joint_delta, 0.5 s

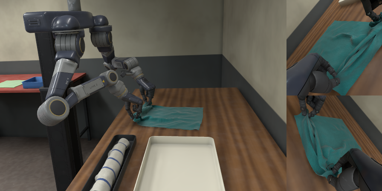R joints 86 43 -134 131 9 -66 34, 309 -91 894, 1 0 -100, 86 51 1, 0, tips 18 39 123, 16 55 124, 7 45 62, -10 43 56, -22 42 51. L joints 91 48 -127 129 22 -59 25, 335 134 895, 1 0 -100, -87 49 -1, 0, tips 16 -44 124, 16 -60 125, 7 -45 63, -10 -43 56, -22 -42 51. Torso joints 635. Base. Camera 566 -1257 1351, -17 94 -28, 99 16 -6

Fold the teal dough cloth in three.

R500500500500500500500508t496492501i498508502m499499511r500497509l501498506 L500500500500500500500508t498514501i500497501m500503511r500502507l501503509 B500500500
